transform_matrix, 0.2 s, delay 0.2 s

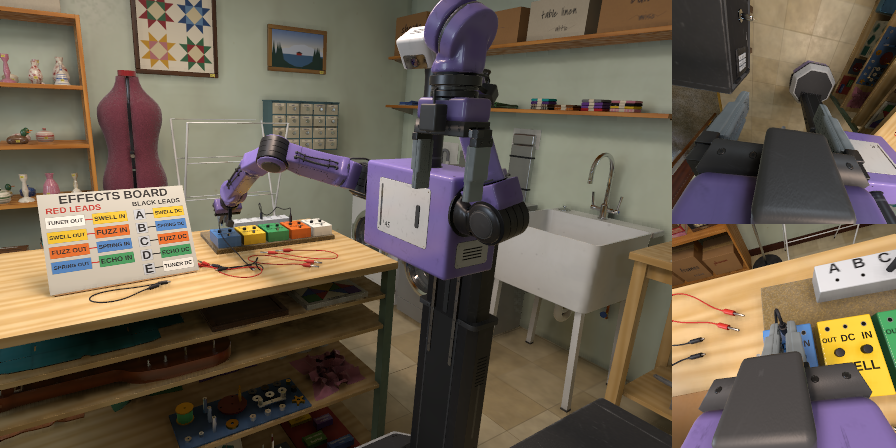R 355 -798 969, -2 -76 -65, -100 2 0, 11. L 383 394 1304, 0 0 -100, 0 -100 0, 94. Base. Camera 847 855 1413, -50 -82 -26, -86 51 3
right matrix: -0.016 -1.000 -0.017 0.355 -0.646 0.023 -0.763 -0.798 0.764 -0.001 -0.646 0.969; gripper: 0.011
left matrix: 1.000 0.000 0.000 0.383 0.000 -1.000 0.000 0.394 0.000 0.000 -1.000 1.304; gripper: 0.094
base: 0.000 0.000 0.000

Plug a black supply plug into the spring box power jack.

right matrix: -0.041 -0.998 -0.043 0.356 -0.642 0.060 -0.764 -0.800 0.765 -0.004 -0.643 0.952; gripper: 0.000
left matrix: 1.000 0.001 -0.001 0.383 0.001 -1.000 0.000 0.394 -0.001 0.000 -1.000 1.304
